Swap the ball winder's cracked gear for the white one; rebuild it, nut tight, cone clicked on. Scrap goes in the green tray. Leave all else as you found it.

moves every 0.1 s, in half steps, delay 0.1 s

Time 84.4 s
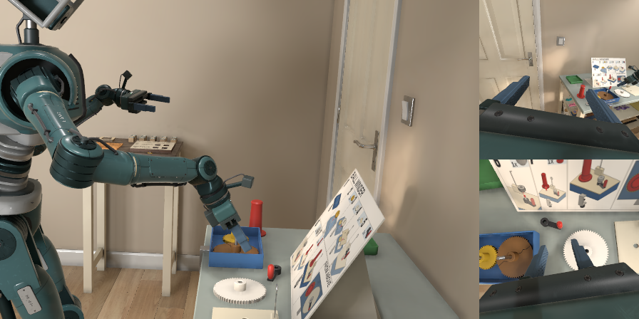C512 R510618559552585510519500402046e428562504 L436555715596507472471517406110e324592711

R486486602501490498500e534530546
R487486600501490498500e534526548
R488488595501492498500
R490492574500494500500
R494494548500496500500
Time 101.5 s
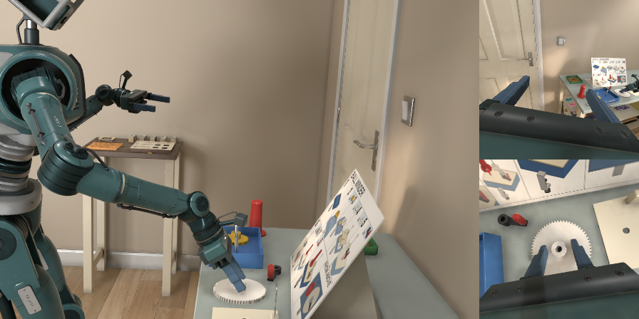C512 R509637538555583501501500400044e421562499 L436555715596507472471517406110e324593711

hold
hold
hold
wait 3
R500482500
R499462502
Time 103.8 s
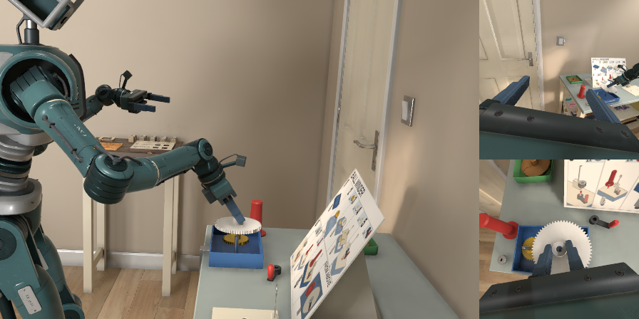C512 R507615590553583515528500404027e437572518 L436555715596507472471517406110e324593711

hold
R500498500
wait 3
R500502500498500499506
R499506502
R498510501
R498512501
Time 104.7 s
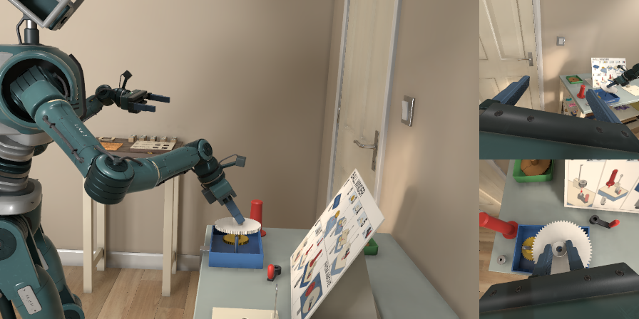C512 R507615590553583515528500404027e437572519 L436555715596507472471517406110e324593711

R500512500
R500510500500502500506
R500510500
R500510500
R500512500
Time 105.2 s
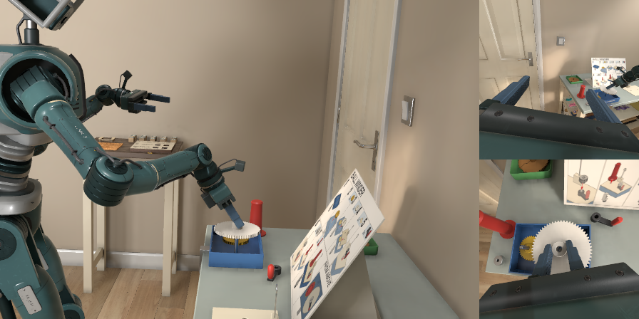C512 R507618590553583514527500404027e436573519 L436555715596507472471517406110e324593711

R500512500
R500510500
R500510500
R500512500
R500512500
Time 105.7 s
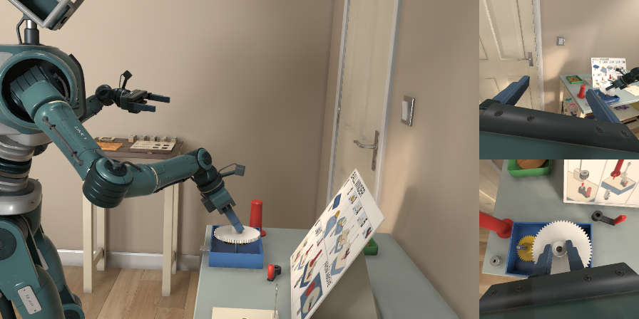C512 R507622590553583514527500404027e436574520 L436555715596507472471517406110e324593711

R500510500
R500510500
R500510500
R500512500
R500512500
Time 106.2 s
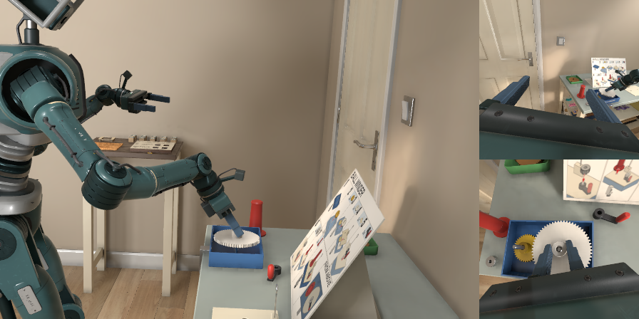C512 R507624590553583514527500404027e435575520 L436555715596507472471517406110e324593711

R500510500
R500510500
R500512500
R500512500
R500510500
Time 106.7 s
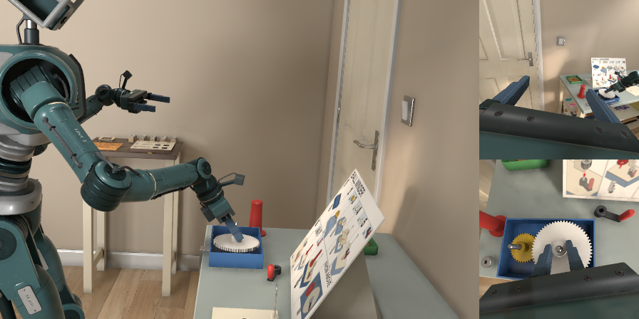C512 R507628590553583514527499404027e435576521 L436555715596507472471517406110e324593711

R500510500
R500510500
R500510500
R500510500
R500512500
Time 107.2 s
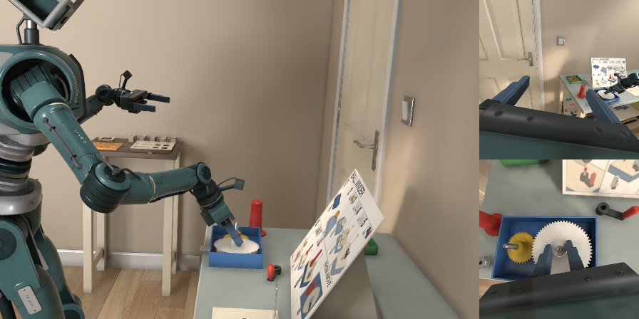C512 R506631590553584514527500404027e434577521 L436555715596507472471517406110e324593711

R500512500
R500510500
R500510500
R500512500
R500512500
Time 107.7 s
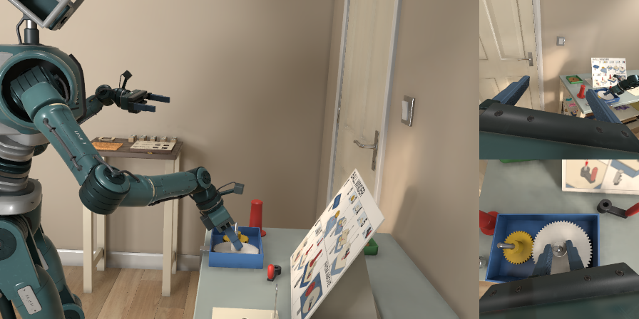C512 R506633590553583514527499404027e434578522 L436555715596507472471517406110e324593711

R500512500
R500518500
R502500501
hold
hold
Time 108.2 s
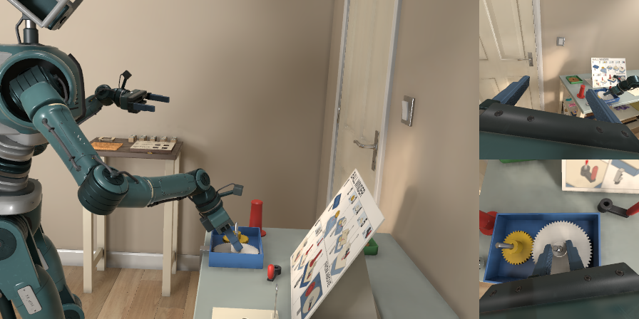C512 R506634590554583514527500404027e434579522 L435555715596507472471517406110e324593711

hold
hold
hold
R500500500
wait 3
R500500500500500500519
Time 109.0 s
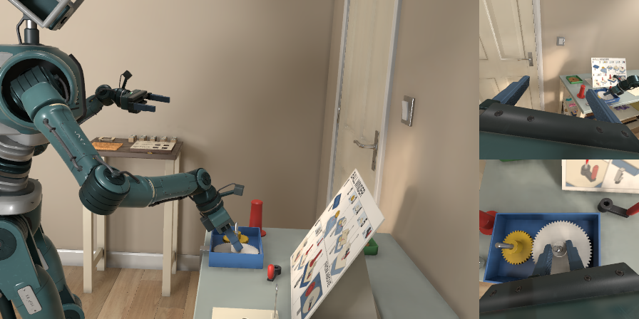C512 R506634590553584514527499404027e434579522 L436555715596507472471517406110e324593711

hold
hold
hold
hold
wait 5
R490488497
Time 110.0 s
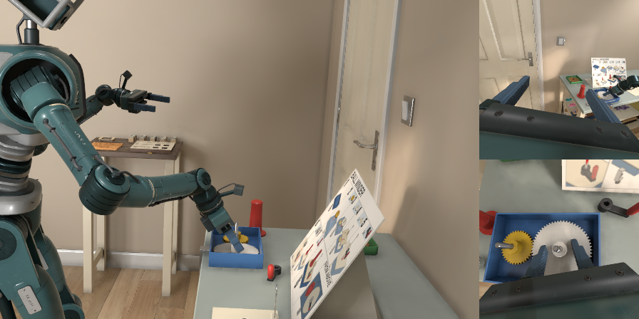C512 R506634590553584514527499404046e434579522 L436555715596507472471517406110e324593711

R481472494
R475460493
R472454489502500501512
R477452480
R484452468499502502500
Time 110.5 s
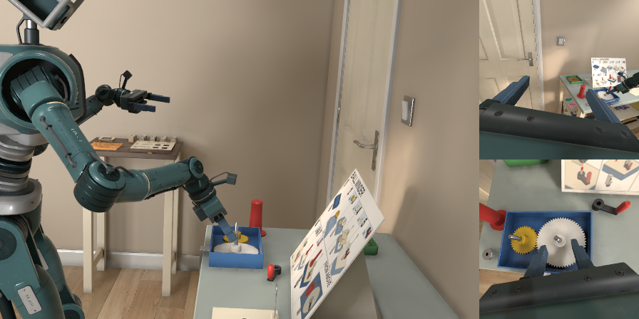C512 R501625588553583515527500404050e432576517 L436555715596507472471517406110e324593711

R502454446499504502500
R516454425499506502500
R525452409499508502500
R528454408499508502500
R528462406499508502500
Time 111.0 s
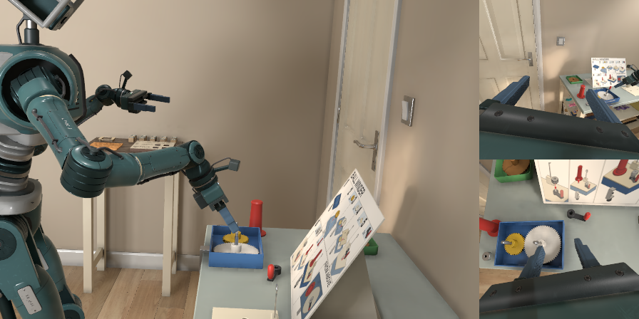C512 R504611568553584512521500402058e428562503 L436555715596507472471517406110e324593711

R527472402499510502500
R529484398499510502500
R529492398499508502500
R531498397499508502500
R531500397500510500500
